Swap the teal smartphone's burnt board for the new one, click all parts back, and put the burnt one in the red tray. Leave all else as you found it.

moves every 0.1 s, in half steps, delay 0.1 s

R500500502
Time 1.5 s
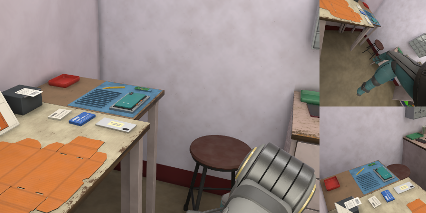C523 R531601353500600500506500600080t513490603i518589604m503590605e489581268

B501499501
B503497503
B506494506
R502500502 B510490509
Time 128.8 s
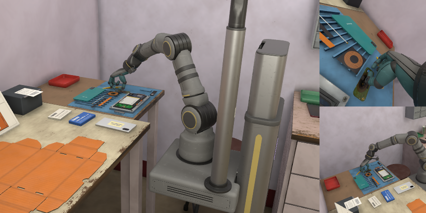C523 R455646635496600498406497534005t515527590i515552592m506537562e518576565

hold
hold
hold
Rt500502500i501497500
Rt500504500i501494500
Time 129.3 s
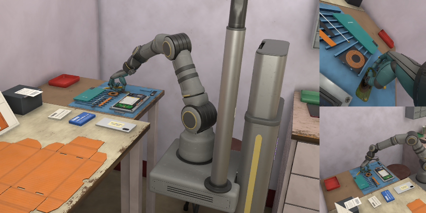C523 R455647635496600498406497534005t515527590i515552592m506537562e518576565

hold
Rt500504500i501494500
Rt500500499i500498498
Rm500500499
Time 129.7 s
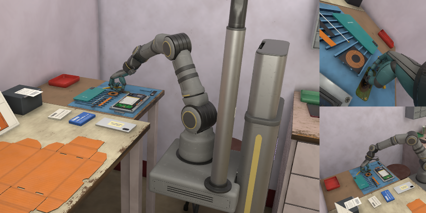C523 R455647635496600498406497534001t515529591i516548593m506537562e518576565

Ri500499498
hold
hold
hold
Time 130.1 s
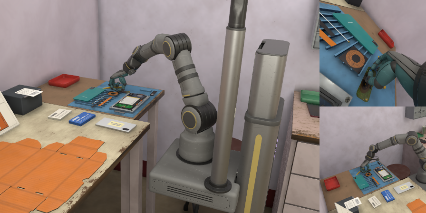C523 R455647635496600498406497534001t515528590i515547592m506537561e518576565

Rt500500501i499500500
Rt500499500i500501500
Rt500498500i500502500
Ri499504500m500500501
Rt500499500
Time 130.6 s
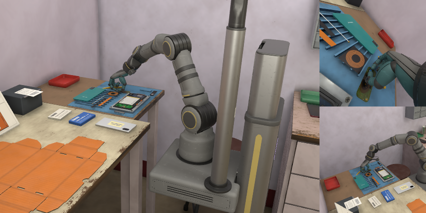C523 R455647635496600498406497534003t515527591i515548592m506537561e518576565

Ri500503500
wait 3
R500498500
R500494500
R500486500
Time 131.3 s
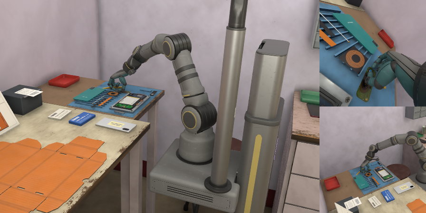C523 R455647635496600498406497534006t515526591i515552592m506537562e518576565

R500478500
R500478500
R500484500
hold
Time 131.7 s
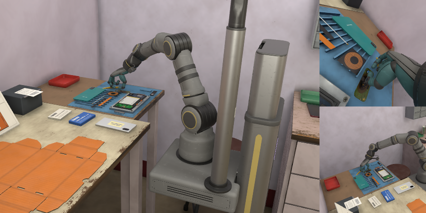C523 R455644635496600498406497534006t515526591i515552592m506537562e518575565

hold
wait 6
R501488506
R502482510
R505486511
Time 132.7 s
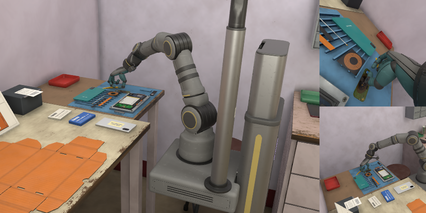C523 R455644635496600498406497534006t515526591i515552592m506537562e518575565

R504500509
hold
R501506504
hold
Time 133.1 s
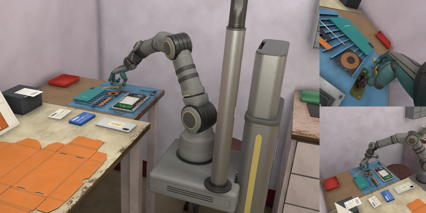C523 R455642636496600498406497534006t515526591i515552592m506537562e518575565

hold
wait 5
R498502498
R497506497
R497510495
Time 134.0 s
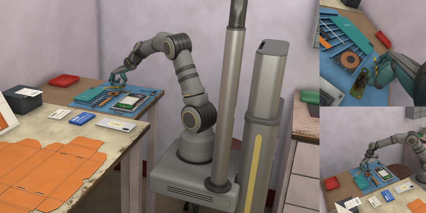C523 R455643637496600498406497534006t515526591i515552592m506537562e518575565

R497512495
R499514494
R498514492
R498514492
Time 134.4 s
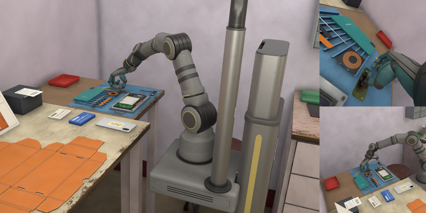C523 R455645636496600498406497534006t515526591i515552592m506537562e518575565

R497512495
R498510498
R500508500
hold
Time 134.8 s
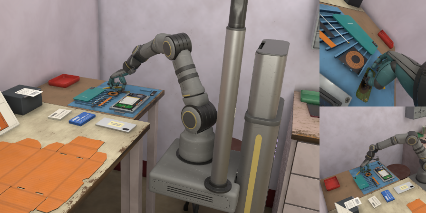C523 R455646635496600498406497534006t515526591i515552592m506537562e518575565

hold
hold
Rt500503500i500498500
Rt500506500i500495500
hold
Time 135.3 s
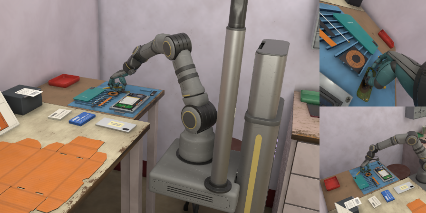C523 R455647635496600498406497534004t515528591i515551592m506537562e518576565

Ri500495500
Rt500503500i501495500
Rt500499499i500499499
Rm500500499
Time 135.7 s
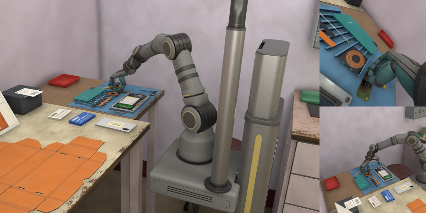C523 R455647635496600498406497534000t515531591i515547593m506537562e518576565

hold
Rt500501500i500498500
Rt500501500
Rm500500499
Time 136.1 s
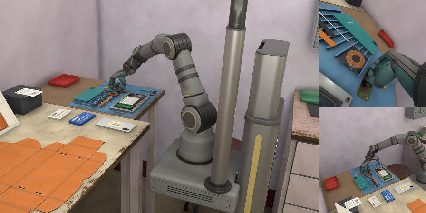C523 R455647635496600498406497534000t514530591i515547592m506537561e518576565

hold
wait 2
R500498500
hold
R500496500
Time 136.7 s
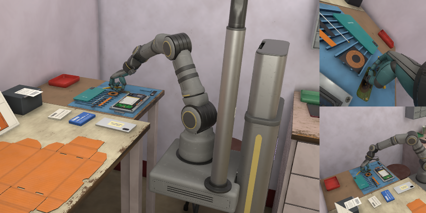C523 R455647635496600498406497534000t514530591i515546592m506537560e518576565

R500492500
R498486500
R498480500
R500476500
